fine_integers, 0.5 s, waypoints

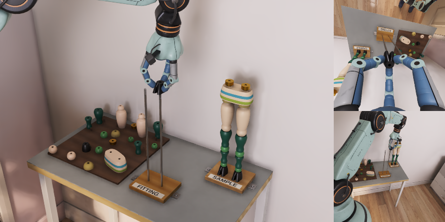R 469 -356 1107, 0 17 -98, 21 96 17, 22, tips 0 -20 146, 16 9 146, -16 9 146. Camera -302 -1070 1620, 65 58 -50, 66 -75 -1
46914,-35596,110721,-3263,-30904,-2688,2189,0,-1978,14594,1615,906,14611,-1633,877,14627

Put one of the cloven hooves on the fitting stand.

46979,-35557,91314,-3370,-29988,-7359,690,0,-951,14144,402,97,13944,-360,72,13885
